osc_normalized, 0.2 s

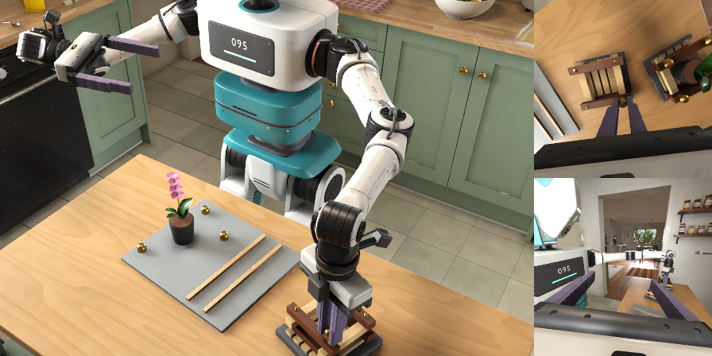R 412 -54 383, -37 93 -7, 93 35 -13, 128. L 559 534 109, 0 0 -100, 31 95 0, 19. Base. Camera 1130 837 952, -62 -48 -61, -61 80 -1

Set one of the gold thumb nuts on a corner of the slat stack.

[0.000, 0.000, 0.000, 0.000, 0.000, 0.000, -1.00, -0.001, 0.000, -0.012, 0.000, 0.000, 0.000, 1.00, 0.000, 0.000, 0.000]
